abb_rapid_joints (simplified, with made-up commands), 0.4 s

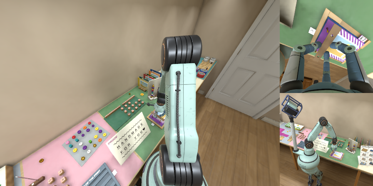R joints 49 26 129 12 22 28, 232 -288 75, 0 0 -100, 2 -100 0, 25, tips 0 -23 146, 16 10 146, -16 10 146. Torso joints 302. Base. Camera 28 149 741, 51 -54 -67, -73 -69 0
MoveAbsJ [49.3,26.2,128.8,12.3,21.6,28.3], v10, fine, tool0;
g_MoveTo 24.9;
Set_thumb [0.0,-23.5,146.3];
Set_index [16.3,9.8,146.2];
Set_middle [-16.1,9.9,146.1];
Set_torso [302.0];
Set_base [0.0,0.0,0.0];

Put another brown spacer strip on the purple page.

MoveAbsJ [48.4,26.0,130.3,12.8,20.4,29.1], v30, fine, tool0;
g_MoveTo 22.0;
Set_thumb [0.0,-21.0,145.5];
Set_index [15.7,8.5,145.9];
Set_middle [-15.8,8.0,146.0];
Set_base [0.0,-0.1,0.0];
